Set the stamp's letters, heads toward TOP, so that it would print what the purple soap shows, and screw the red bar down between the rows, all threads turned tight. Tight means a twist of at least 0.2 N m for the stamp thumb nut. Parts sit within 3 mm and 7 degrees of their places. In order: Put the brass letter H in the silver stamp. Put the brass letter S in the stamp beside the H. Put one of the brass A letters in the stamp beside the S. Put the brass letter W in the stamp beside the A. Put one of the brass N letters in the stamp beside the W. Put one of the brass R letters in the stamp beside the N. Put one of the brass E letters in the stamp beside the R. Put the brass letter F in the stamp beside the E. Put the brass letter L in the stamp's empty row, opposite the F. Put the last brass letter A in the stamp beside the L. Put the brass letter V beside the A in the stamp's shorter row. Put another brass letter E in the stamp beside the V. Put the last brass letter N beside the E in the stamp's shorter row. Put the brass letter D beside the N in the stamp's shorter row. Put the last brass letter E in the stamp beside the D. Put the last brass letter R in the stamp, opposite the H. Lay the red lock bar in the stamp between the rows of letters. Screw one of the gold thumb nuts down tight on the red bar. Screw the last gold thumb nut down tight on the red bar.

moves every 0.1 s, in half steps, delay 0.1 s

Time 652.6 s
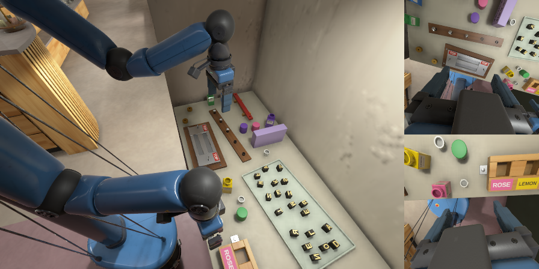C548 R495635284500600500538500408094e417591291 L509600374500600500538500408094e433567384

hold
L502500502500502498500
L505502505499506496500
L512506519500516498500
L525510535500530502500
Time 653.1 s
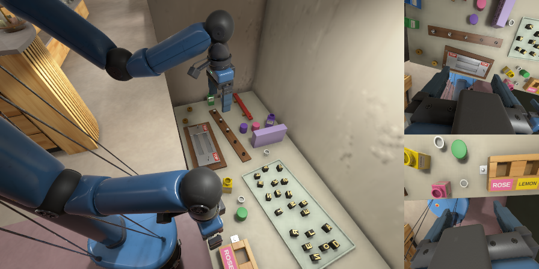C548 R495635284500600500538500408094e417591291 L510601375502600500535499406094e433567384

L537516550501542504500
L546522561500552502500
L546522563500554500500
L539518554500548498500
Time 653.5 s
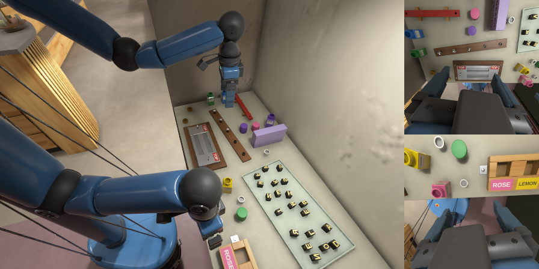C548 R495635284500600500538500408094e417591291 L518605387499600500501500400094e439561388

L527510537500534498500
L515504520502518498500
hold
L500500500500502500500
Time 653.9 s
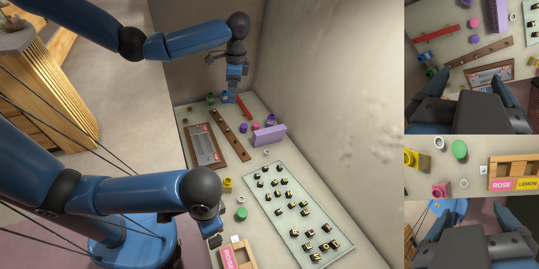C548 R495635284500600500538500408094e417591291 L524607394500600500480500402094e444556393

L500500500
hold
hold
R502498498500504500500 L496500501
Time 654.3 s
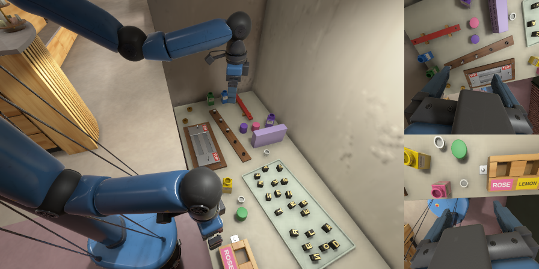C548 R495635284500600500538500408094e417591291 L524607394500600500479500402094e444555393

R507498495500508500500 L488500500
R526500483500520500500 L468502500
R548500468500536500460 L444504501
R571500453500546500460 L418510504
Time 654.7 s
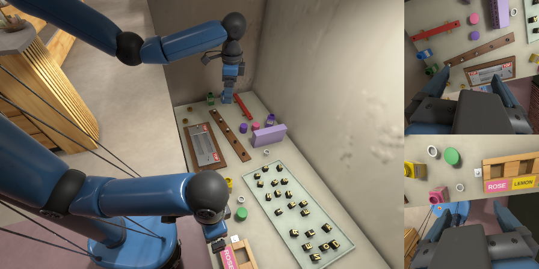C548 R499635281500600500527500404094e420591291 L519608394500600500479500402094e441559393

R587500443500552500460 L396514507
R587512443500552500460 L384516511501500494500
R576528450500548498460 L383514513502500486500
R552530465498538498468 L383514519502500484500
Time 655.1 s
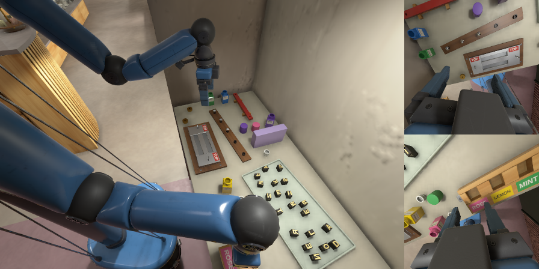C548 R517637270499600501489501401054e438588287 L496611396504600500479501402094e422576393

R526524483498524498500 L382514523500500486500
R509514493500510498500 L380516527501500492500
L383518533
R500500500500500500500 L386518539502500500500
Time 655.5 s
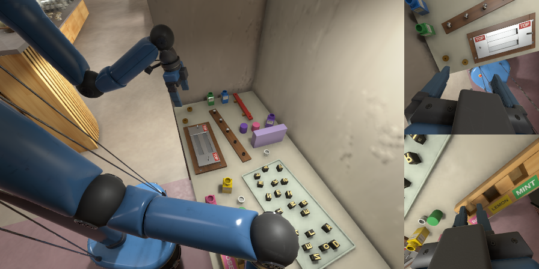C548 R523642266500600500474500404023e445585284 L471614401514599501479504402094e394589393

L388518542502500502500
L389518546503498506500
L390518552503498510500
L393520560501500510500
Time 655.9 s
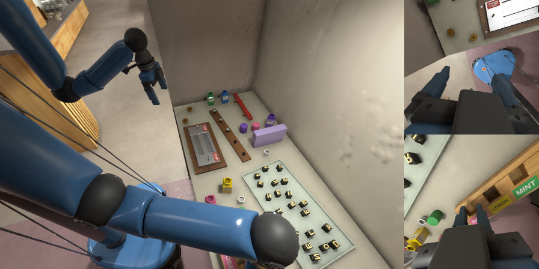C548 R523642266500600500474500404023e445585284 L446617411512599503480505402094e371591391

L397520565501500510500
L402520573499500510500
L407520578499500510500
L421518575499500508500
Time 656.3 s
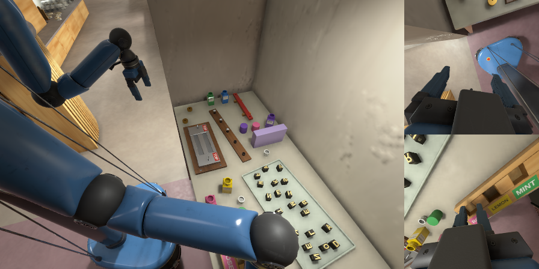C548 R523642266500600500474500404023e445585284 L424622426505600502480503402094e359590384

L438516564499500506500
L458512548501500506500
L477506529
L492502515
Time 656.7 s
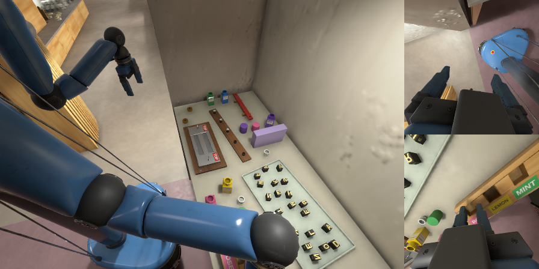C548 R523642266500600500474500404023e445585284 L412624437501600501479501402094e361590380

hold
L500500502500500500500
L500500500
hold
B502500502
B508499507
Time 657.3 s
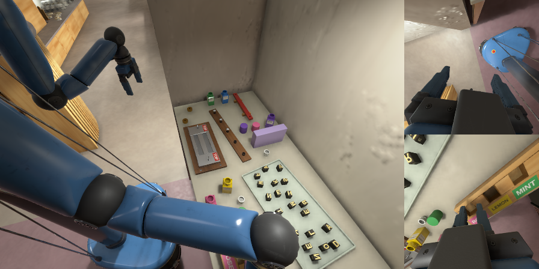C548 R523642266500600500474500404023e445585284 L412625439501600501479501402094e362590380

B515498514
B522498520
B528498525
B532497529
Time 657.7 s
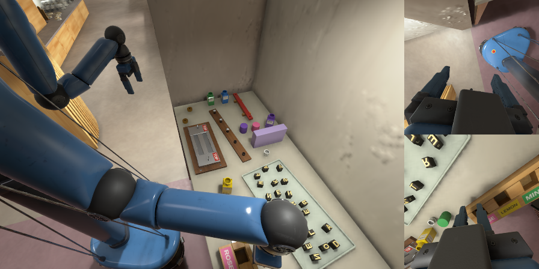C548 R530641273500600500477501403023e453585289 L412624441501600501483501401094e366590381

B534497531
B535497531
B533497530
B530497528
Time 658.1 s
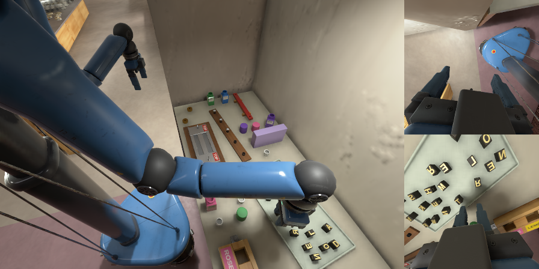C548 R551642293500600500487500401023e471585301 L417625450501600501492501400094e376590385

B525498524
B519498518
B512499511
B505500505
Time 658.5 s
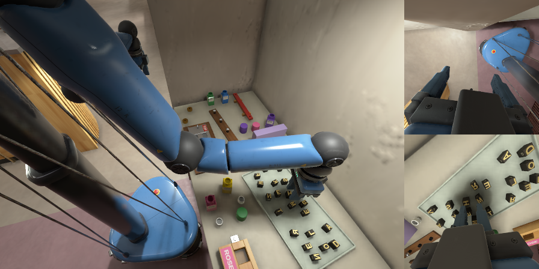C548 R564642310500600500494500400023e484585312 L420625456500600501500501400094e383590388

hold
hold
hold
hold
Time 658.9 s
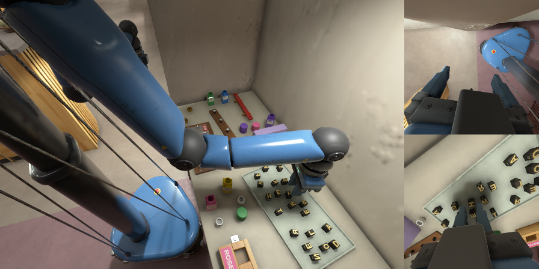C548 R565642312500600500495500400023e485585313 L419625457501600501501501400094e383590389

hold
R506508503 B500500500
R508512503
R506520501
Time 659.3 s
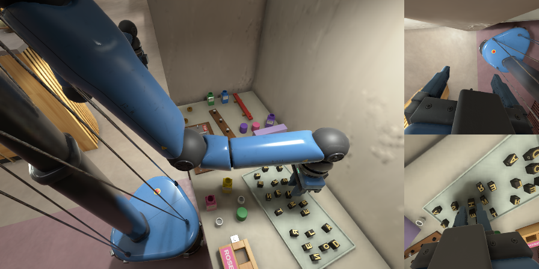C548 R565643312500600500495500400023e485585313 L420625457501600501501501400094e383590389

R504528499
R504534499
R502532500
R500526502
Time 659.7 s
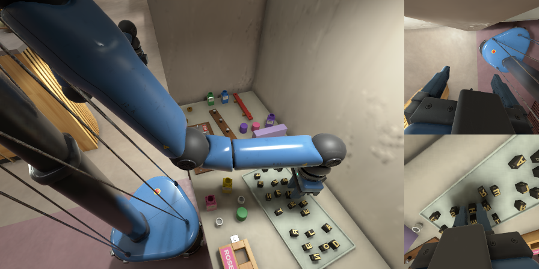C548 R567649312500600500495500400023e487584313 L419625457501600501501501400094e383590389

R500516500500500500477
R500506500
hold
hold
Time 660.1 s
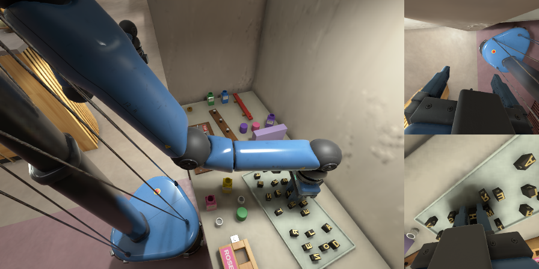C548 R567653312500600500495500400023e488584313 L419625457501600501501501400094e383590389

hold
R500500500
hold
R500492500
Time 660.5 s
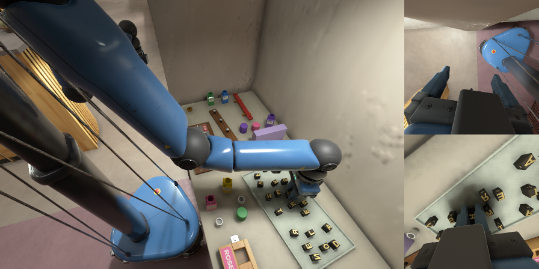C548 R567653312500600500495500400017e487584313 L419625457501600501501501400094e383590389

R500482500
R500464500
R496450502500502500500
R485456512500510500500
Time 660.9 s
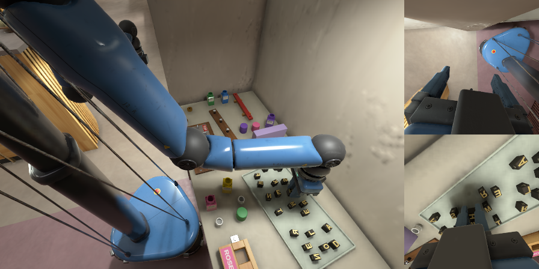C548 R567647312500600500495500400017e487584313 L419625457501600501501501400094e383590389

R471470526500520500500
R449486547500530500500
R432494567500538500500
R417500579500542500500
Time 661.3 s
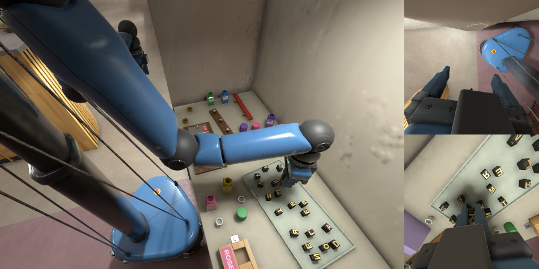C548 R558641320500600500477500403017e480587315 L419625457501600501501501400094e383590389

R410500584500542502500
R406500586500542502500
R406500588500542500500
R408500588502542500500
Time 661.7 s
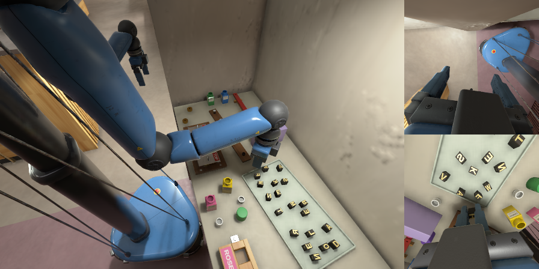C548 R539641339500600499447499415017e464590317 L419625457501600501501501400094e383590389

R408500588502542502500
R408502588502542502500
R408502588502542500500
R408500588502544500500
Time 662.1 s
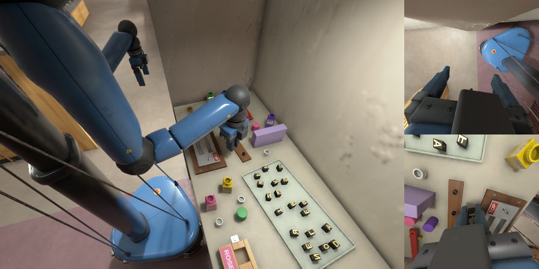C548 R519641358500600499423500436017e453591314 L419625457501600501501501400094e383590389

R410500586502544502500
R419500577502542502500
R434504565500538502500
R455516546500528502500
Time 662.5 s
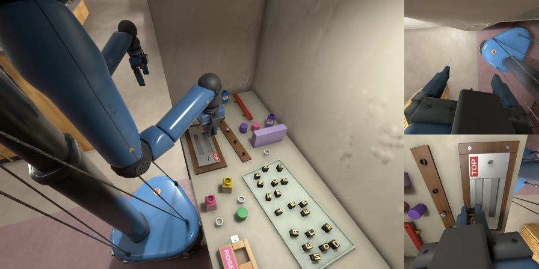C548 R500641375500600499407500464017e451591313 L419625457501600501501501400094e383590389

R477528527502518500500
R491528511502510500500
R498520502
R500510500
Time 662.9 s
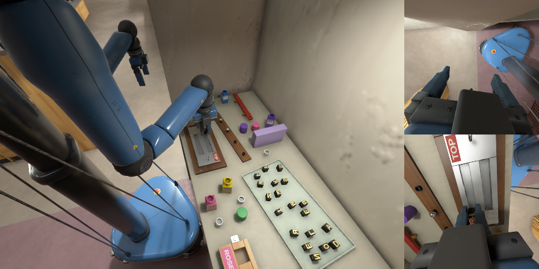C548 R495647380500600500403500475017e452591313 L419625457501600501501501400094e383590389

hold
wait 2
R498502502
R497506504
R497508504
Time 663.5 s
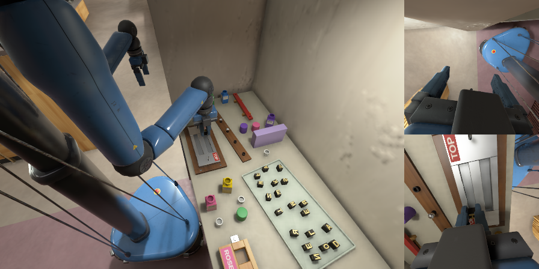C548 R495648381500600500403500475017e452591313 L419625457501600501501501400094e383590389

R498508502
R498508502
R498508502
R500508502500498500500
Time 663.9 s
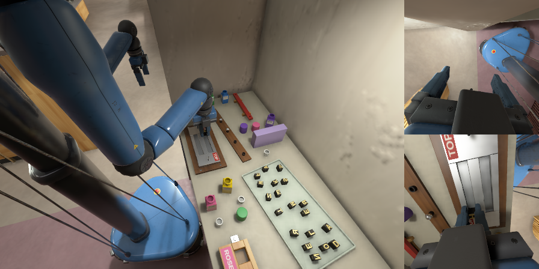C548 R495650381500600500403500475017e452591314 L419625457501600501501501400094e383590389

R500506502
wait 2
R498502500500500500510
R498502500500500500506
hold
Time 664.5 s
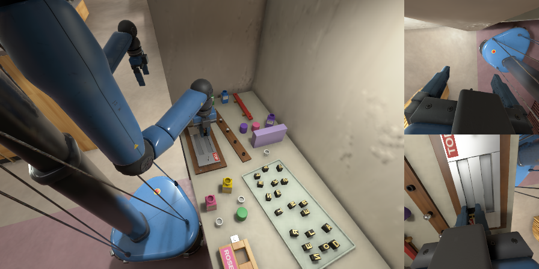C548 R495651382500600500403500475017e452591314 L419625457501600501501501400094e383590389

R500502498
hold
R500500500
R500498500
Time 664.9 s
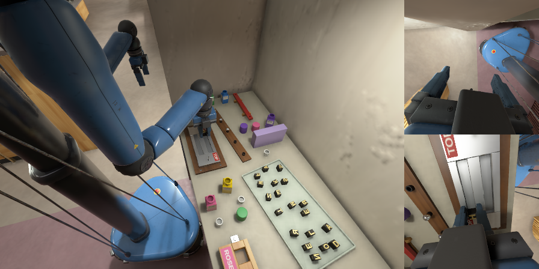C548 R494651382500600500403500475023e452591314 L419625457501600501501501400094e383590389

R500490500
R500480500
R502470498
R509466493500502500500
